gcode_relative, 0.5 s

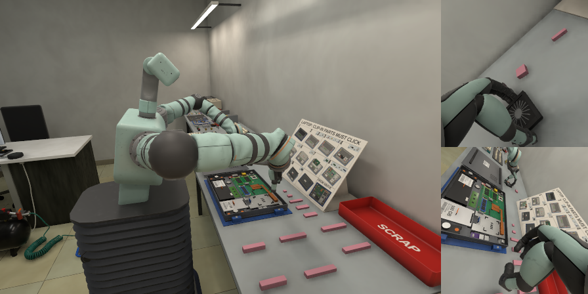R 449 -328 162, 0 1 -100, 57 82 1, 14, tips 14 21 90, 14 58 92, 5 37 63. L 611 308 12, 0 1 -100, -94 -35 -1, 61, tips 13 -2 105, 18 -75 105, 4 -76 105. Base. Camera 127 -943 534, 22 92 -32, 97 -25 -3

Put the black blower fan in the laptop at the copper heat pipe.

T1 G91 G1 X0.0 Y0.0 Z0.0 A0.0 B0.0 C0.0 S13.5
T2 G91 G1 X0.0 Y0.0 Z0.0 A0.0 B0.0 C0.0 S38.5
T2 M100 (thumb) 0.9 -17.3 -1.2
T2 M100 (index) 0.0 11.2 -1.0
T2 M100 (middle) 0.0 7.5 -1.0
